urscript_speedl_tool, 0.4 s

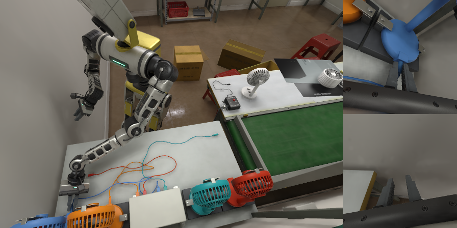R -550 798 500, -70 61 -37, -46 0 89, 27. L -433 834 35, -16 58 -80, -86 -48 -17, 10. Base. Camera 885, 2 83 55, 100 -2 0

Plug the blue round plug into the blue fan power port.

speedl(in_tool([0.000, -0.001, 0.000, 0.00, 0.00, 0.00]), a=5) # right
rq_move(193) # right
speedl(in_tool([0.009, -0.008, 0.011, 0.01, 0.01, 0.01]), a=5) # left
rq_move(254) # left
set_base([-0.001, 0.000, -0.002])
